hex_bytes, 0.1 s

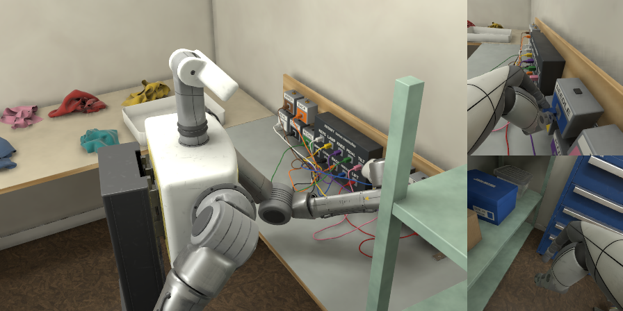R 174 1154 628, 24 96 11, 42 0 -91, 12, tips 15 30 134, 16 71 135, 7 47 80, -11 43 71. L 454 936 1364, 55 76 35, 51 2 -86, 0, tips 17 -40 133, 17 -63 135, 7 -48 68, -11 -46 60. Base. Camera 1916, -2 52 86, 100 4 0

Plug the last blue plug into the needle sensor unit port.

7FB8017FE800800800E20800800800800800800800800800800800800802806809800800800FFF800800800800800800800800800800800800800800800
